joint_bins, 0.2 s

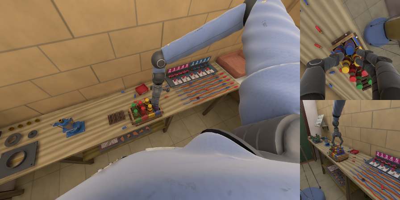R joints 98 39 -124 127 -62 -11 21, 554 -188 1026, -1 1 -100, -88 47 2, 34, tips 0 -29 177, 15 28 178, -15 28 178. Torso joints 935. Base. Head -15 57. Camera 125 -25 1737, 52 -14 -84, -26 -97 0

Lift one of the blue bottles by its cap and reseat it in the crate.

135 124 134 136 120 133 141 57 128 128 128 128 128 128 128 128 128 128 128 128 128 128 128
